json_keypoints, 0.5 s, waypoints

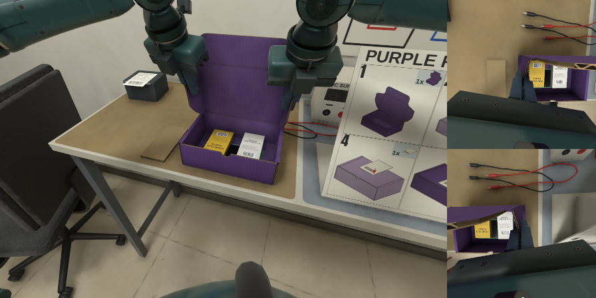R 509 -82 158, 38 -1 -93, 2 -100 2, 2. L 544 136 165, 36 -12 -92, -38 -93 -3, 2. Base. Head 7 41. Camera 112 10 365, 75 9 -66, 12 -99 0
{"right": {"points": [463.4, -79.7, 269.1, 508.6, -70.4, 157.7, 508.9, -92.6, 158.2]}, "left": {"points": [500.8, 150.5, 276.2, 540.0, 125.6, 165.0, 548.3, 146.2, 165.6]}, "base": [0.0, 0.0, 0.000], "head": [0.119, 0.720]}

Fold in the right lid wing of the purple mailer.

{"right": {"points": [401.7, -49.6, 219.6, 483.3, -56.8, 131.3, 478.2, -76.1, 130.4]}, "left": {"points": [433.7, 145.5, 224.5, 512.1, 123.3, 135.9, 514.3, 143.6, 135.1]}, "base": [0.1, 0.0, 0.000]}
